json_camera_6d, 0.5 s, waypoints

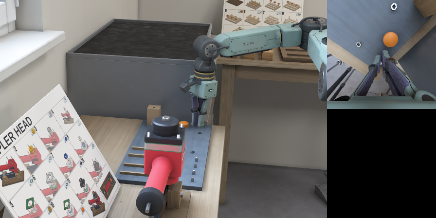R 118 40 1679, -6 93 35, -53 -33 78, 4. Base. Camera 628, 3 -94 -34
{"arm": {"position": [0.118, 0.040, 1.679], "rotation": [-0.843, 0.140, -0.520, -0.534, -0.331, 0.778], "gripper": 0.004}, "base": [0.000, 0.000, 0.000]}

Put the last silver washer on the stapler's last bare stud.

{"arm": {"position": [0.129, 0.038, 1.690], "rotation": [-0.995, -0.015, -0.102, -0.087, -0.399, 0.913], "gripper": 0.006}, "base": [0.000, 0.000, 0.000]}
